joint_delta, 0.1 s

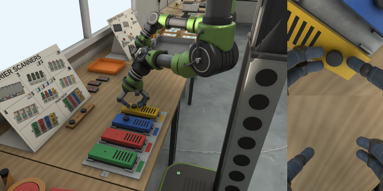R joints 19 -11 98 33 -63 122, 433 -283 106, 0 0 -100, -86 -50 0, 67, tips 0 -43 145, 12 42 147, -12 42 146. L joints -40 -12 88 -39 -67 -98, 356 71 41, -3 -2 -100, 87 50 -3, 31, tips 0 25 130, 12 -23 131, -12 -24 130. Torso joints 816. Base. Camera 39 881 623, 27 -81 -52, -95 -32 0

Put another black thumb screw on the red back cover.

R500500500500500500501t500499500i500500500m500500500 L505494534508481477502t500501500i500499500m500499500 B500500500
